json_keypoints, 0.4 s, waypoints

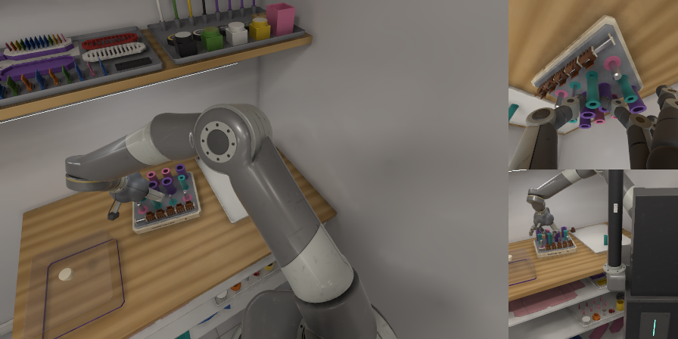R 474 530 116, 42 -8 -91, 31 95 6, 21, tips 0 -24 176, 30 111 167, 0 20 178, -30 111 168. Base. Camera 18 159 778, 66 2 -75, 3 -100 0
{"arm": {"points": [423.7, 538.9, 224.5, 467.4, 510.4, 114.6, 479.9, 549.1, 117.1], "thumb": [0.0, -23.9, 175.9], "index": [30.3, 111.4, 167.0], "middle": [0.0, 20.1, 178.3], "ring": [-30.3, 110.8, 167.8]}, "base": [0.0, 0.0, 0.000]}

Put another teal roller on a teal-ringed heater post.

{"arm": {"points": [423.5, 539.1, 209.2, 469.6, 517.9, 99.6, 477.5, 542.6, 101.3], "thumb": [0.0, -19.9, 174.3], "index": [30.3, 111.0, 167.3], "middle": [0.0, 14.3, 176.6], "ring": [-30.3, 110.7, 167.9]}}
